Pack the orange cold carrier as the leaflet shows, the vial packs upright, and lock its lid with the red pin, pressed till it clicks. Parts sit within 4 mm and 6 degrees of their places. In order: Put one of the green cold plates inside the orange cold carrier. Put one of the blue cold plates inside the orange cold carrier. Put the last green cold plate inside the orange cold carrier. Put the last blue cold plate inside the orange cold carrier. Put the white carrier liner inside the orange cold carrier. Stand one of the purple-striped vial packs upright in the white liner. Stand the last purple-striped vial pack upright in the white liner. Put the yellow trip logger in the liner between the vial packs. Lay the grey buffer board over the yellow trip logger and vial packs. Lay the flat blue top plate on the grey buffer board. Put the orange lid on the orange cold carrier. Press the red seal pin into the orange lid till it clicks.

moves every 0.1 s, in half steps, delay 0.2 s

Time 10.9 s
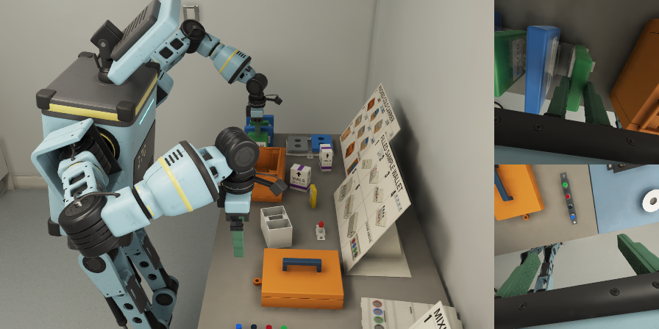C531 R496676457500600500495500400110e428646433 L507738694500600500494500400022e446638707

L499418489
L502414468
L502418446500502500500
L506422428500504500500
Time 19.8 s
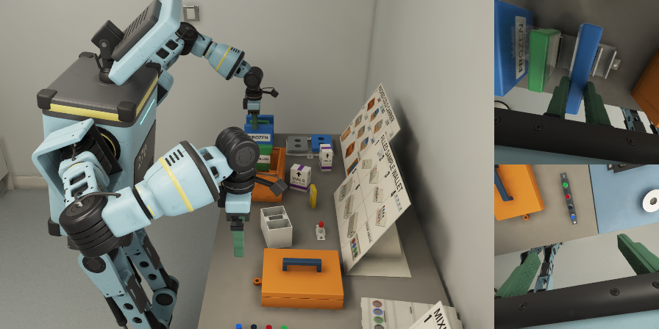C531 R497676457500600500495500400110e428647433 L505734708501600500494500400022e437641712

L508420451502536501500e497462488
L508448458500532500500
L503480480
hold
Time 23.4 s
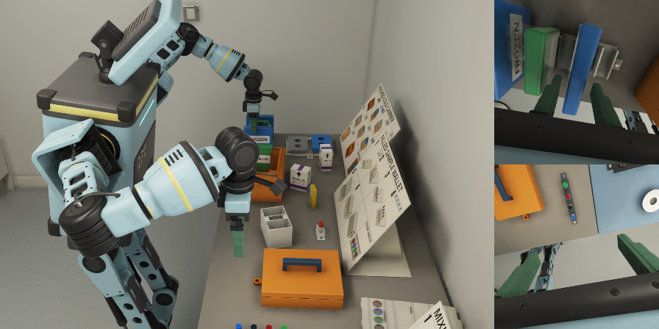C531 R496676457500600500495500400110e428647433 L504739708500600500493500400042e439642711

hold
hold
hold
L500478500
L498454499
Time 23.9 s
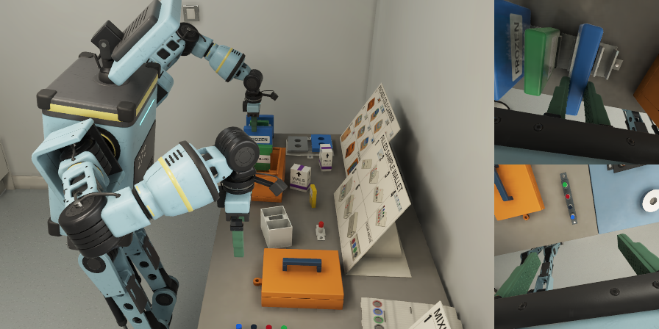C531 R496676457500600500495500400110e428647433 L504739708500600500493500400022e439642711

L500430497498502499500
L499418492500506500500
L505416471500520500500
L511418450500536500500
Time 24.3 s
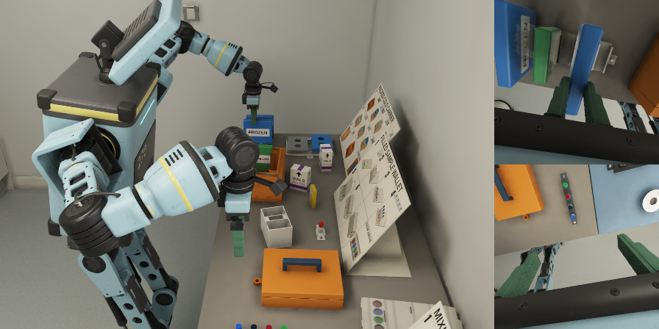C531 R496676457500600500495500400110e428647433 L504728707500600500492500400022e435640712

L515424433500548500500
L515428423500556500500
L516430418500558500500
L516432418500558500500
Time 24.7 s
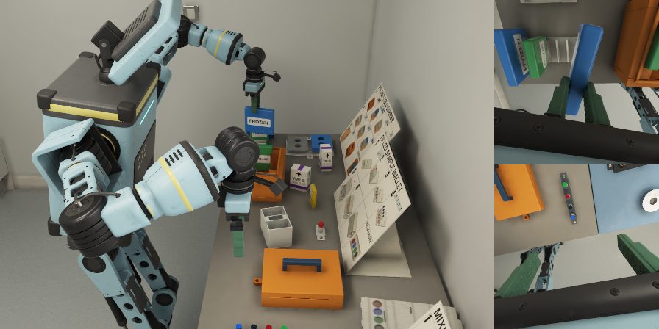C531 R496676457500600500495500400110e428647433 L506712696500600500464500407022e434634711

L519438415500560500500
L517452414500562500500
L517474414500562500500
L518492412500562500500
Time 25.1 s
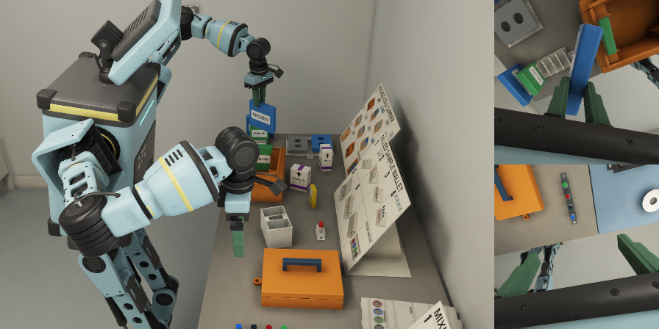C531 R496676457500600500495500400110e428647433 L510698678500600500428500431022e439625705

L517506414498562499500
L518512412498564499500
L517518417500560500500
L517524424500556500500
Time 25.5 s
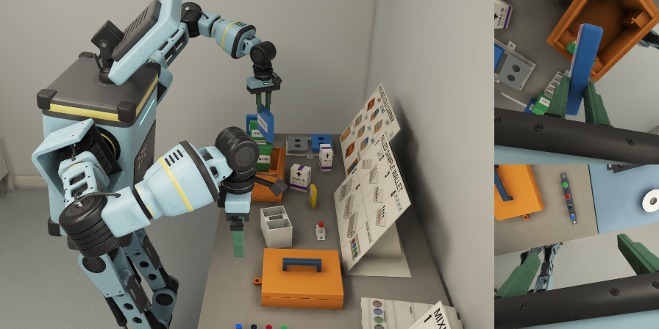C531 R496676457500600500495500400110e428647433 L513697660500600500404500472022e448621698

L512526440498544499500
L508524461498528499500
L504514482500514500500
L501504496500504500500
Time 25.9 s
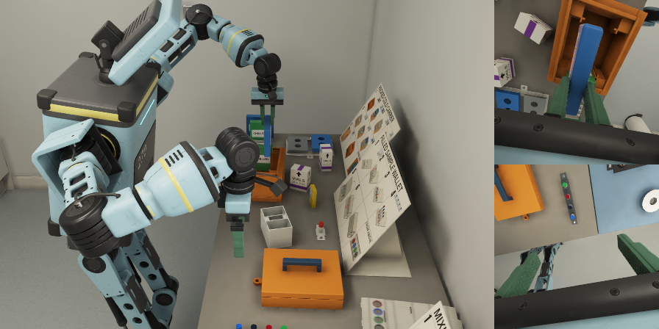C531 R497676457500600500495500400110e428647433 L516702645500600500400500508022e458621690

hold
hold
L515502497
L531508496499500502500
L532514495
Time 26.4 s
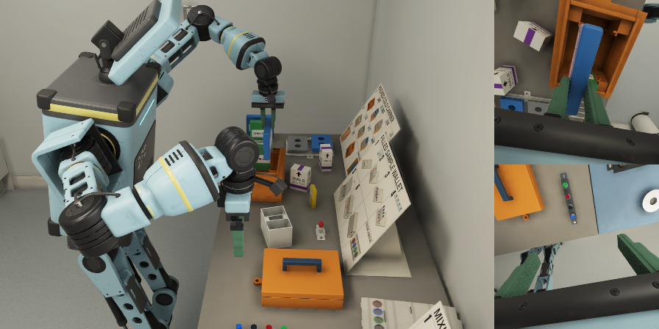C531 R496676457500600500495500400110e428647433 L517704644500600500401500512022e460621688

L524518499
L511522499
L503526500
L500530500
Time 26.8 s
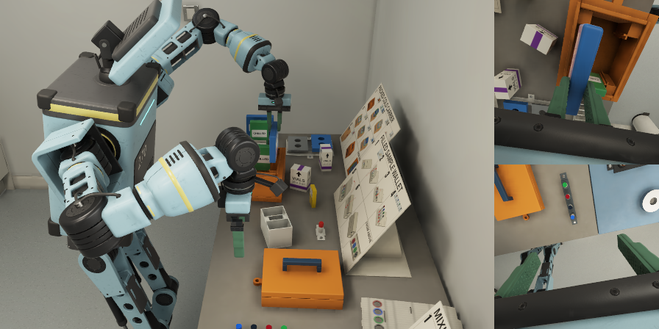C531 R497676457500600500495500400110e428647433 L523707643499600500401499512022e465623685

L500530500
L500534500
L500542500
L500554500
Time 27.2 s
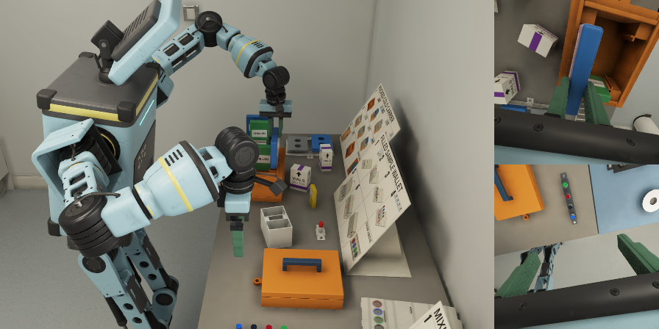C531 R496676457500600500495500400110e428647433 L523713643499600500401499512022e467626684

L500564500
L498564499
L500552500
L500538500
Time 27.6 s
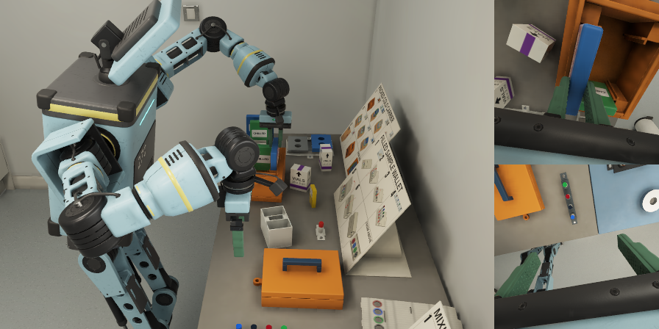C531 R496676457500600500495500400110e428647433 L523725643499600500401499512022e470631683

L500526500
hold
hold
hold
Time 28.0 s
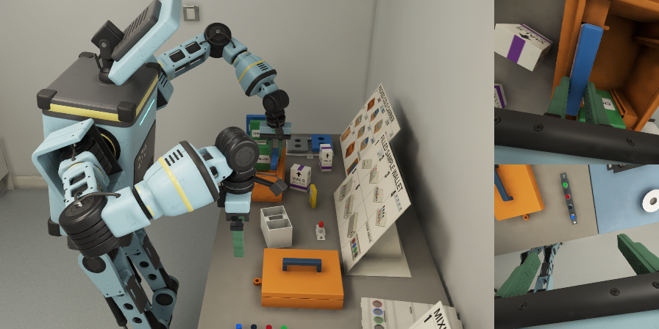C531 R496676457500600500495500400110e428647433 L523734643499600500401499512022e473635682

L500500500500500500510
hold
hold
hold
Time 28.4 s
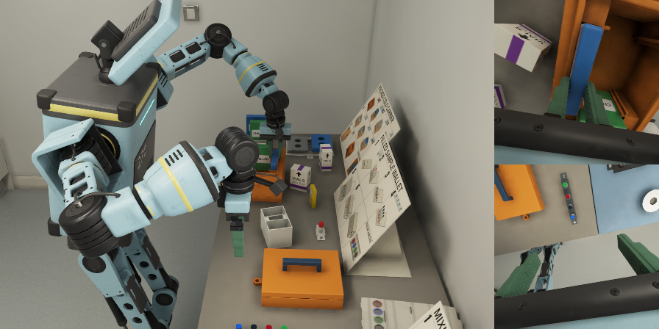C531 R496676457500600500495500400110e428647433 L523734643499600500401499512028e473635682

L498488499
L497466500
L496448515500492500510
L492440539500476500500
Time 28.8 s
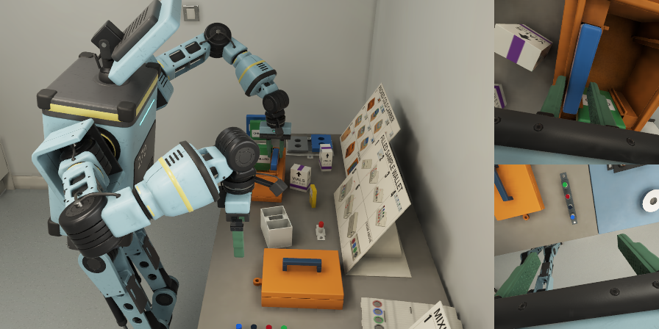C531 R496676457500600500495500400110e428647433 L523732643499600500401499512032e473635682

L488448567500460500500
L482466590500448500500
L478482605499440502500e443494552
L480488609500436500500
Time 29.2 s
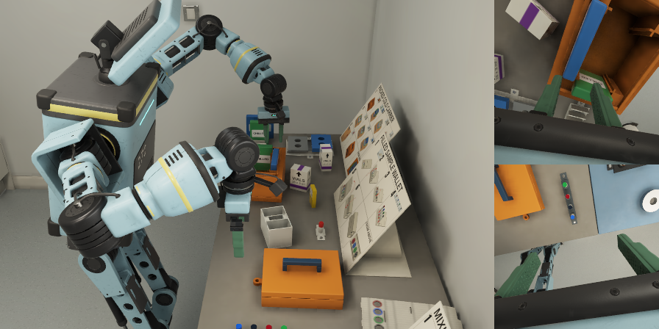C531 R496676457500600500495500400110e428647433 L521721653500600500400500491042e466630688

L480492609500436500500
L477498609500436500500
L478502608500436500500
L478506608502436501500
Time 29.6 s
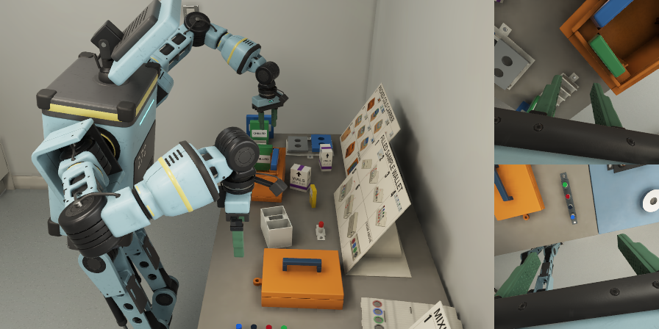C531 R496676457500600500495500400110e428647433 L517719676500600499415499447042e453630699

L478510605502438501500
L478514608500438500500
L480518606500438500500
L481522602502440501500
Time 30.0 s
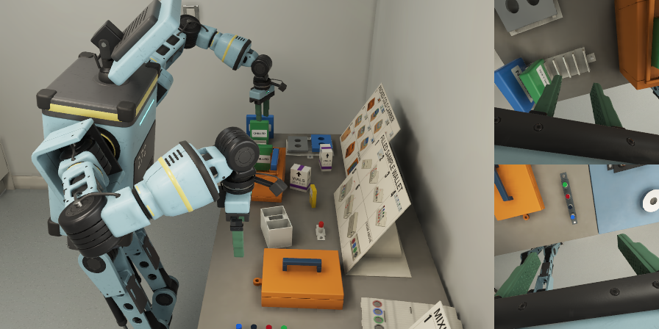C531 R496676457500600500495500400110e428647433 L512721699500600499449499414042e443634707

L483520586502450501500
L487516561501464498500
L493510535501478498500
L499502514
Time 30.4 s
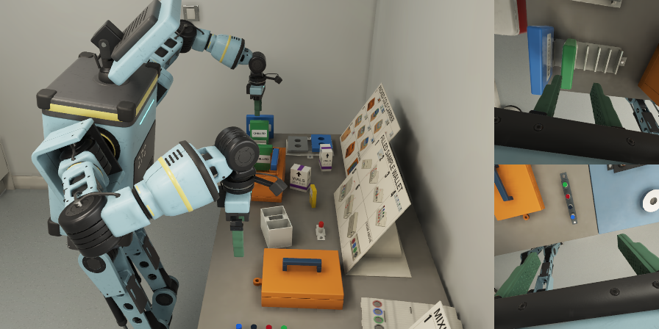C531 R496676457500600500495500400110e428647433 L508725719500600499487499401042e438639711

L500500503
hold
hold
L505518497
L511538496
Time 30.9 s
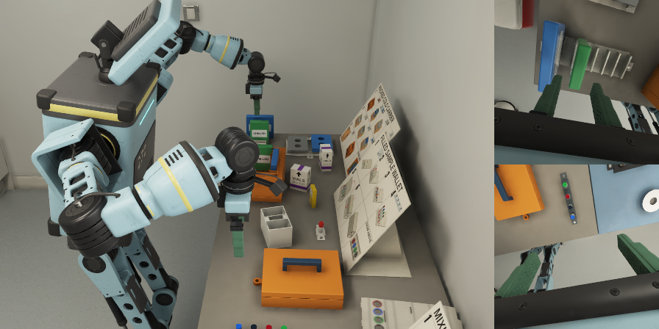C531 R496676457500600500495500400110e428647433 L507726722500600500493500400042e437641712

L511548496
L508546496
L505538497
L501530498
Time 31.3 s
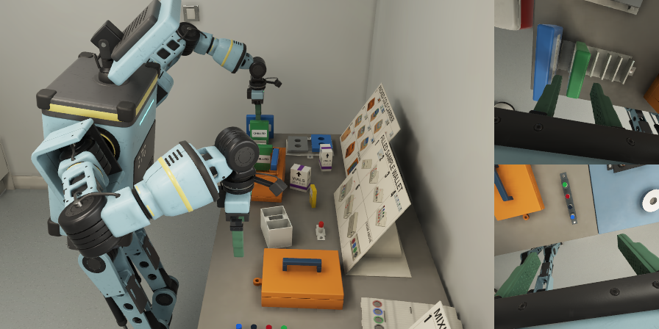C531 R496676457500600500495500400110e428647433 L509732721500600500493500400042e441642711

L500516500
L500506500
hold
L500500500500500500460
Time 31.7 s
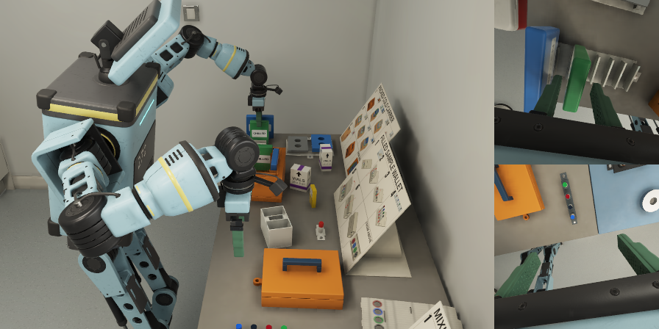C531 R496676457500600500495500400110e428647433 L509739721500600500493500400042e444644710

L500500500500500500460
L500500500500500500460
hold
hold
hold
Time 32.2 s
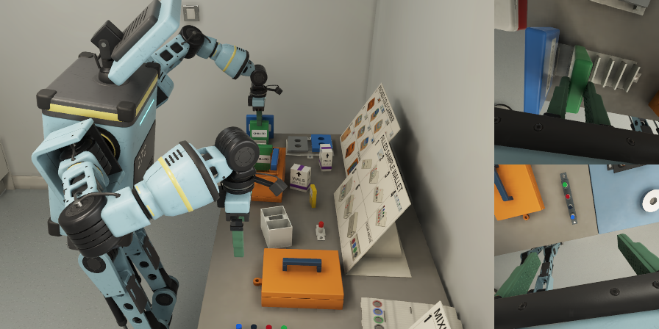C531 R496676457500600500495500400110e428647433 L509739721500600500493500400022e444644710

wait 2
L499476502
L500450500
L508426493
L514418486
L535426462e523462480
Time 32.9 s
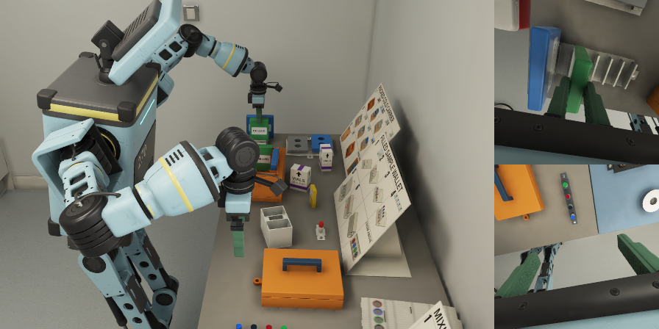C531 R497676457500600500495500400110e428647433 L509734721500600500493500400021e442643710

L554442438e549458464
L565456421
L565460411500502500500
L558460408
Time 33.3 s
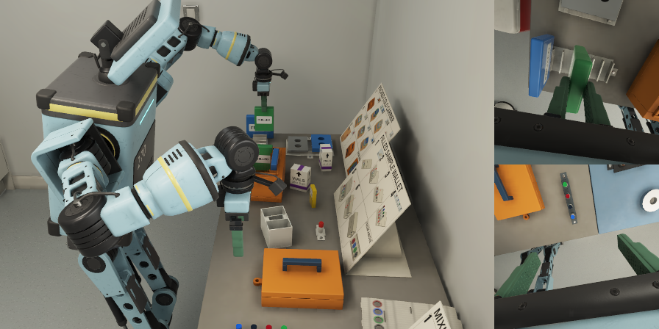C531 R496676457500600500495500400110e428647433 L516719714500600500493500400021e445635707

L549460406500502500500
L540458401
L532456398500502500500
L519454395
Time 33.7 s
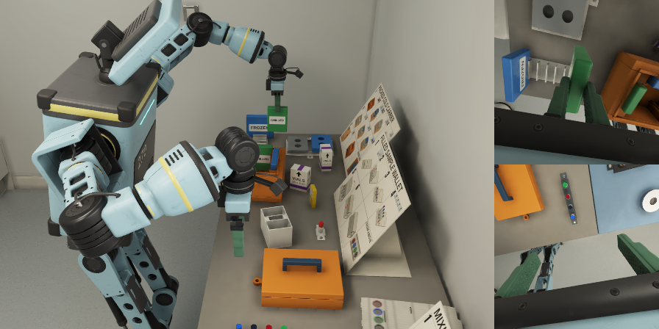C531 R496676457500600500495500400110e428647433 L529711694500600500492500400021e456629696

L505454394497502500500e514474470
L491458396e504484485
L477464397500502500500e501490493
L462478396e498496499
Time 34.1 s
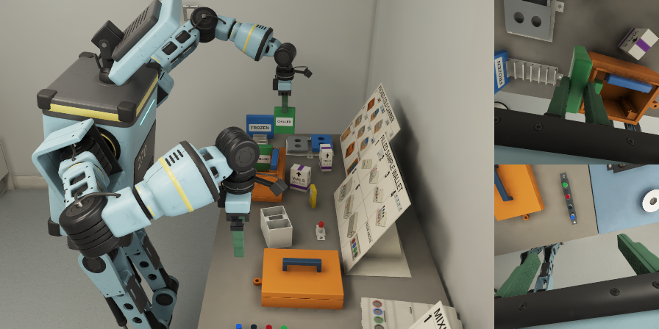C531 R496676457500600500495500400110e428647433 L533701672500600500491500400021e461622688

L454486400500502500500e498488493
L442500403e499492494
L434510407499502502500e501500498
L430524417e504504498
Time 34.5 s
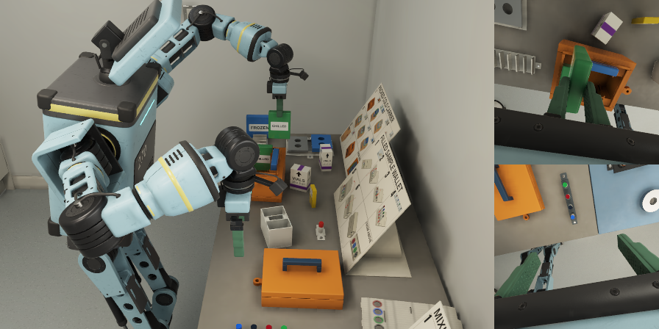C531 R496676457500600500495500400110e428647433 L526696650500600501490501401021e461620686

L435532428497502500500e507510501
L448534446e511514499
L463528466
L484508485
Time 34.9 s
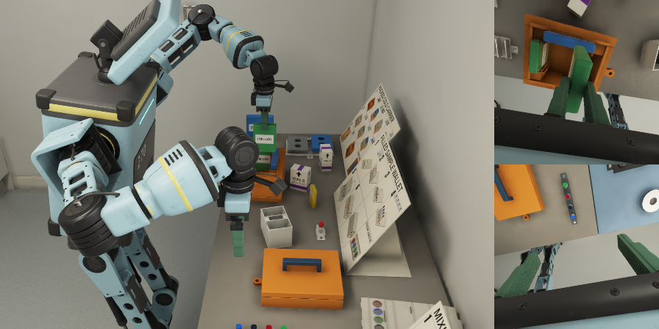C531 R496676457500600500495500400110e428646433 L512700632501600500488500401021e462620686

L492504497
hold
hold
L502504484
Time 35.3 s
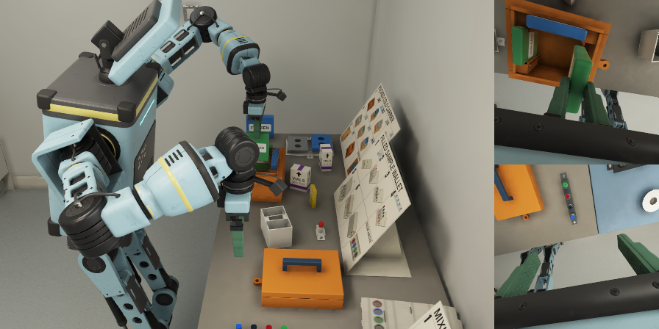C531 R496676457500600500495500400110e428647433 L507704628500600500488500401021e463622685

L501510470
L499516469
L501520480498500499500
L500524490
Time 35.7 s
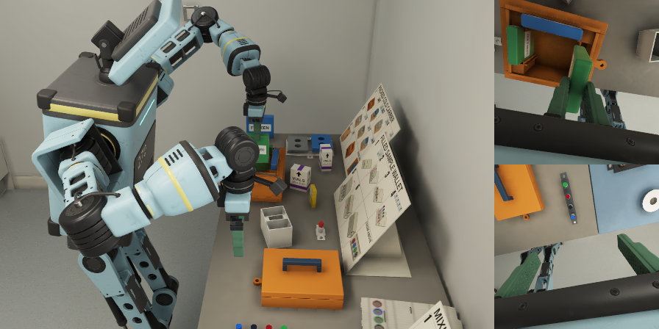C531 R496676457500600500495500400110e428647433 L507705625500600500488500401021e465621683

L500526497
L500528500
L500530500
L499536502
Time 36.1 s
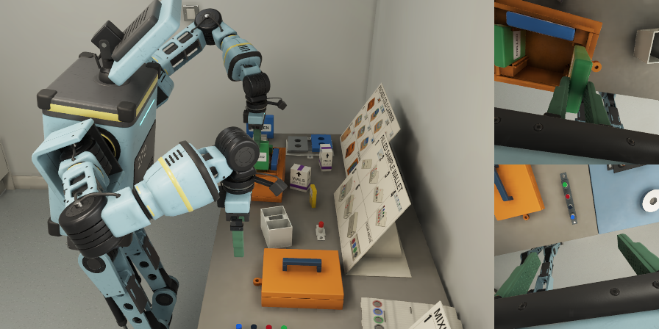C531 R496676457500600500495500400110e428647433 L507710622500600499488499401021e468623680

L500542500
L500556500
L502564501
L500562500
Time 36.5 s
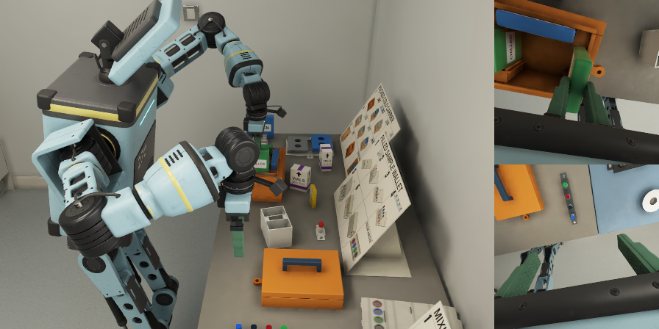C531 R496676457500600500495500400110e428647433 L507718622500600499488499401021e470626679

L500552500e517532495
L500538500e512526497
L500524500
hold
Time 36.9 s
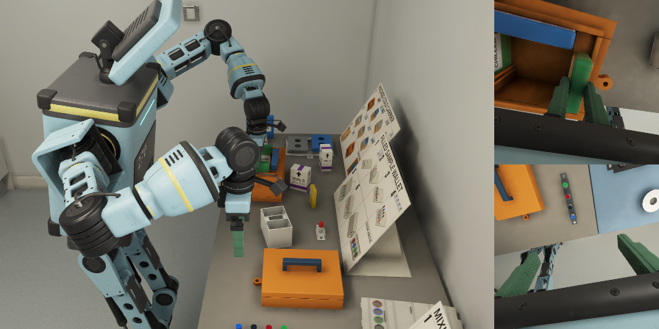C531 R496676457500600500495500400110e428647433 L507731622500600499488499401021e475632677

L500502500
hold
hold
L500500500
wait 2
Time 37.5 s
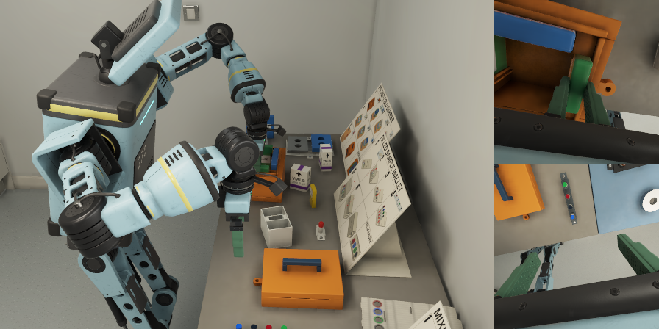C531 R496676457500600500495500400110e428647433 L507734622501600499488499401021e476634677

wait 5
L500500500500500500511
hold
hold
hold
L500496500
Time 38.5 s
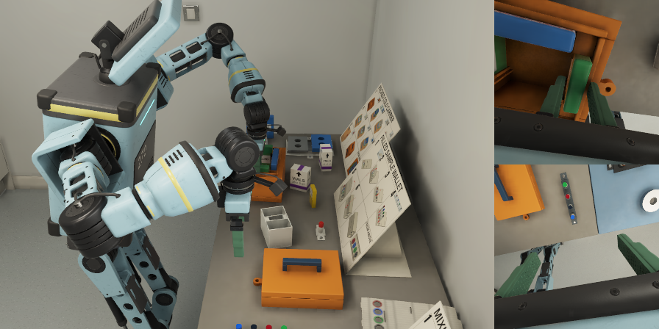C531 R496676457500600500495500400110e428647433 L507734622501600499488499401032e476634677

L500478500
L499458507500500500510
L499444527
L498446554
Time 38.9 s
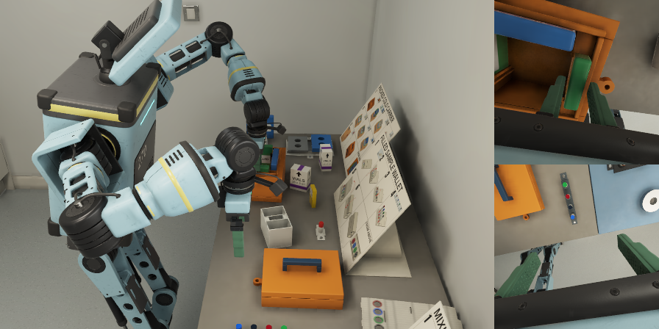C531 R496676457500600500495500400110e428647433 L507731622501600499488499401033e475633677

L498460583
L499478601502498501500
L498488608
L500490607
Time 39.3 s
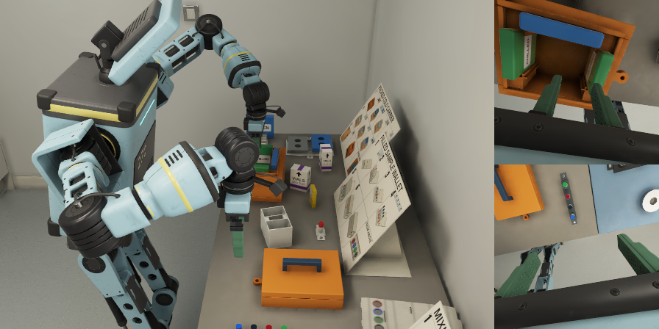C531 R496676457500600500495500400110e428647433 L507721635501600499489499401042e466629687

L500490607e437528560
L500492610502498501500e439532554
L498496608
L498500608
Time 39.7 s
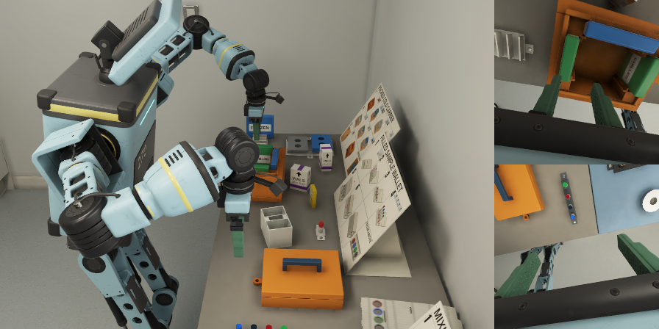C531 R496676457500600500495500400110e428647433 L507719658500600499489499401042e453633701

L500500610501498498500
L500502607
L500504607
L500506610502498501500
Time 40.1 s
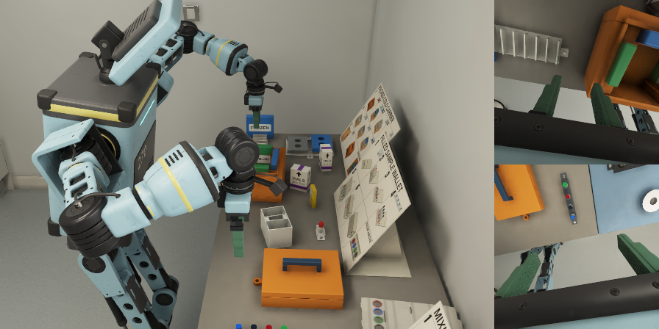C531 R496676457500600500495500400110e428647433 L507719682500600499491499400042e440640710

L498508608
L500510607
L500512607503498500500
L500514607
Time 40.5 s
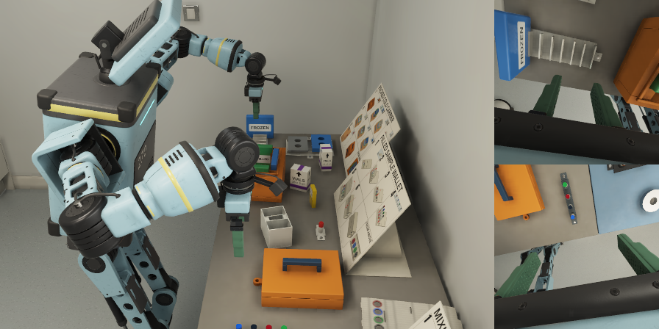C531 R496676457500600500495500400110e428647433 L506720705500600499492499400042e433646714

L501514602
L501516592
L501512570501498498500
L501508547
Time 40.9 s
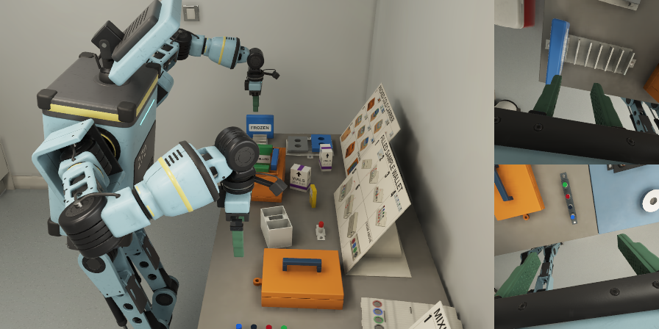C531 R496676457500600500495500400110e428647433 L506723727499600500492500400042e433648715

L500504523
hold
hold
L501520498
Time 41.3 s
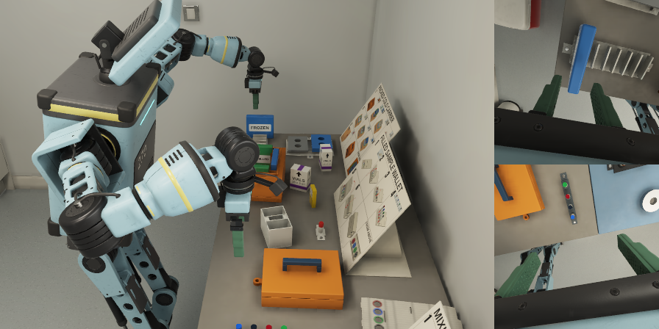C531 R496676457500600500495500400110e428647433 L506725736500600500493500400042e436648714

L500540497
L500552497
L500550497
L500542497
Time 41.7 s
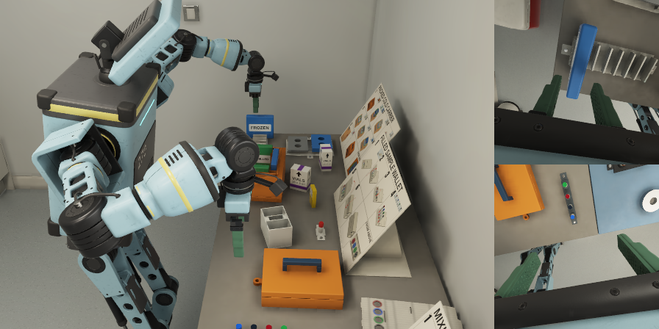C531 R496676457500600500495500400110e428647433 L506730735500600500493500400042e437649714

L500532500
L500518500
L500506500
hold
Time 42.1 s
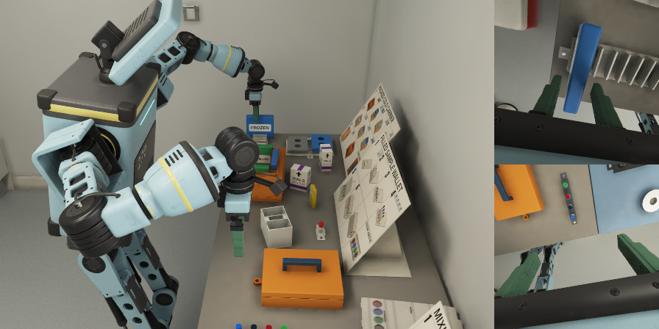C531 R496676457500600500495500400110e428647433 L506739735500600500493500400042e440651713

L500500500500500500460
L500500500500500500460
L500500500500500500462
hold
hold
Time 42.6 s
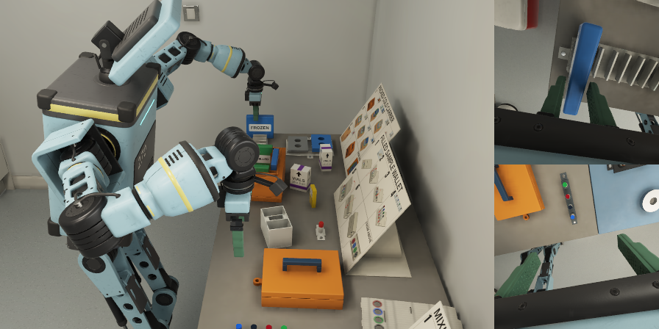C531 R496676457500600500495500400110e428647433 L506739735500600500493500400024e440651713

hold
L500478500
L500454500
L501430496500498500500
L497420488500494500500e471490510
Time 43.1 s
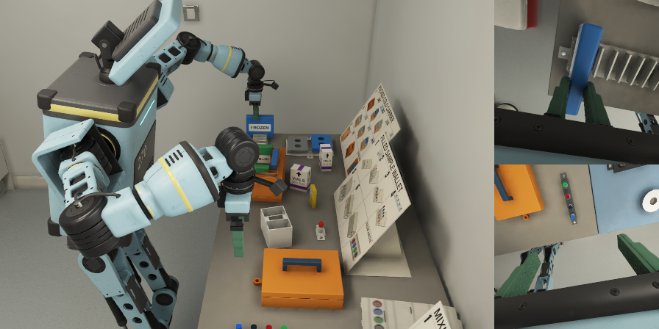C531 R496676457500600500495500400110e428647433 L506738735500600500493500400022e439651713

L497424462500482500500e467498512
L495436435500470500500e466498511
L496448415500462500500
L494456404498458499500
